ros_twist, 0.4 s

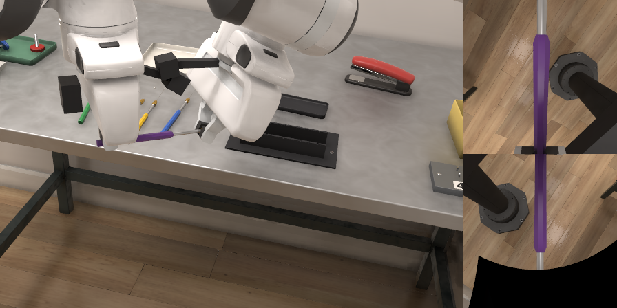R 550 -53 129, -31 29 -90, 78 62 -6, 7. L 467 53 139, -6 -6 -100, -77 -63 9, 8. Camera -57 -245 516, 81 20 -56, 29 -95 8

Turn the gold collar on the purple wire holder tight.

right_twist: {linear: {x: 0.000, y: -0.001, z: 0.001}, angular: {x: -0.43, y: 0.50, z: 0.00}}
right_gripper: {position: 0.000}
left_twist: {linear: {x: -0.004, y: -0.004, z: 0.000}, angular: {x: 0.46, y: -0.57, z: 0.00}}
left_gripper: {position: 0.000}
